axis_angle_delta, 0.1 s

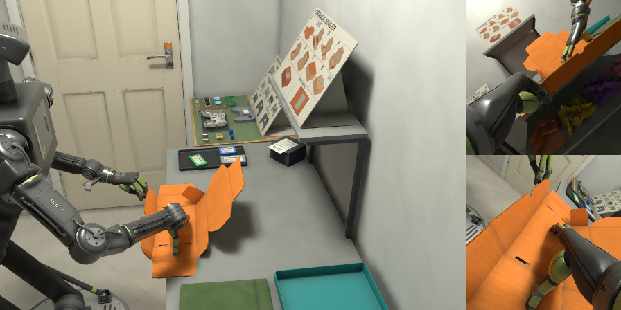R 465 -78 756, 2 3 -100, 6 100 3, 96, tips 15 -37 105, 21 130 107, 4 130 108, -12 131 104, -31 125 83. L 351 157 784, 55 -21 -81, -76 27 -59, 0, tips 15 -62 117, 24 -43 122, 4 -47 123, -12 -51 121, -27 -53 109. Base. Camera 476 -1337 1850, 13 85 -52, 99 -16 -1

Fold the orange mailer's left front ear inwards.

right position: -0.5 -0.6 -1.9; rotation: -0.87 0.45 0.21 2.8; thumb: -0.4 0.9 0.7; index: 0.0 0.0 0.0; middle: 0.1 -2.6 1.1; ring: 0.0 0.0 0.0; little: -0.1 0.0 0.0
left position: 0.9 0.0 0.3; rotation: 0.12 0.40 -0.91 0.8; thumb: 0.4 -0.9 -0.6; index: -0.4 0.5 -0.3; middle: 0.1 0.4 -0.3; ring: 0.0 0.0 0.0; little: 0.0 0.0 0.0
base: 0.0 0.0 0.0
